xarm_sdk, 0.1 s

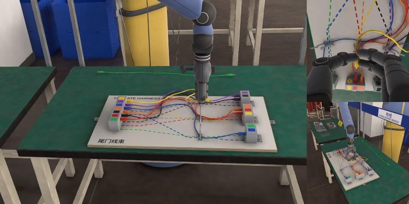R 783 -420 109, -1 -1 -100, -71 70 0, 0, tips 0 -12 161, 15 6 159, -15 12 161. Base. Camera 1667 -1316 882, -68 51 -52, 62 78 -6
arm.set_servo_cartesian([782.7, -419.9, 109.3, -179.9, -0.7, -134.4])
arm.set_gripper_position(0)
arm.move_thumb(0.0, -11.7, 160.7)
arm.move_index(15.2, 6.3, 159.3)
arm.move_middle(-15.2, 11.5, 161.3)
base.move(0.0, 0.0, 0.0)

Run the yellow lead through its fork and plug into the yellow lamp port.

arm.set_servo_cartesian([801.4, -399.7, 104.4, -179.7, -0.5, -134.4])
arm.move_thumb(0.0, 0.3, 152.7)
arm.move_index(15.2, 1.2, 157.0)
arm.move_middle(-15.2, 0.5, 156.3)
